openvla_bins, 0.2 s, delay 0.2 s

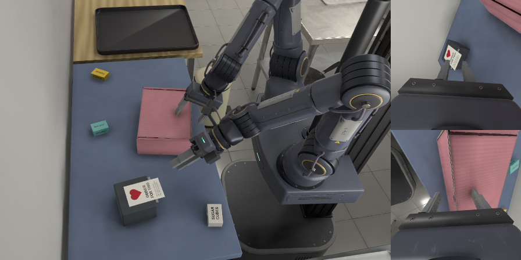R -19 -49 1205, -49 59 64, -87 -32 -37, 77. L -49 94 998, -83 52 19, 34 22 91, 30. Base. Camera 926, 7 -67 -74

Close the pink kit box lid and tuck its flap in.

128 128 128 128 128 128 176 119 140 127 108 134 131 69 128 128 128
